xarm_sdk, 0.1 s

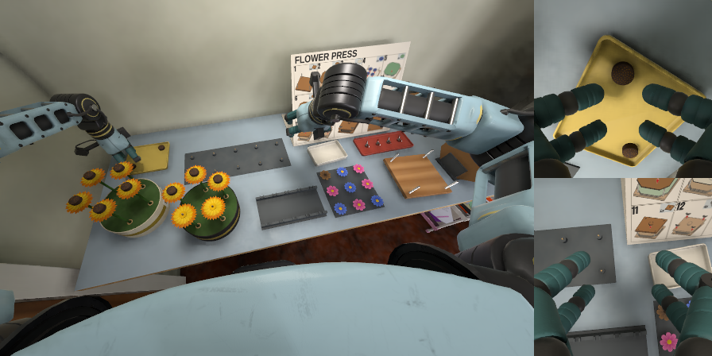R 487 -170 182, 55 -1 -84, -2 -100 0, 58, tips 19 -37 131, 19 37 131, -19 37 131, -19 -37 131. L 564 409 31, 0 0 -100, 83 56 0, 28, tips 19 22 109, 19 -22 109, -19 -22 109, -19 22 109. Base. Camera 121 -9 549, 50 -7 -86, -14 -99 0
right.set_servo_cartesian([487.5, -170.0, 182.4, 180.0, -33.2, -1.0])
right.set_gripper_position(440)
right.move_thumb(18.6, -37.0, 131.2)
right.move_index(18.6, 37.1, 131.2)
right.move_middle(-18.6, 37.1, 131.4)
right.move_ring(-18.6, -36.9, 131.2)
left.set_servo_cartesian([564.4, 408.5, 30.9, -180.0, -0.2, 124.0])
left.set_gripper_position(212)
left.move_thumb(18.6, 22.1, 109.3)
left.move_index(18.6, -22.0, 108.9)
left.move_middle(-18.6, -21.8, 109.0)
left.move_ring(-18.6, 21.9, 108.9)
base.move(0.0, 0.0, 0.0)

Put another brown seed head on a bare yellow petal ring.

right.set_servo_cartesian([487.5, -169.9, 182.4, 180.0, -33.2, -1.0])
right.set_gripper_position(438)
right.move_thumb(18.6, -37.1, 131.5)
right.move_index(18.6, 37.3, 131.6)
right.move_middle(-18.6, 37.5, 131.7)
right.move_ring(-18.6, -37.2, 131.6)
left.set_servo_cartesian([564.6, 408.9, 27.0, -180.0, -0.2, 124.0])
left.set_gripper_position(213)
left.move_thumb(18.6, 22.2, 109.4)
left.move_index(18.6, -22.0, 109.0)
left.move_middle(-18.6, -22.3, 109.0)
left.move_ring(-18.6, 22.4, 108.9)
base.move(0.0, -0.1, 0.0)
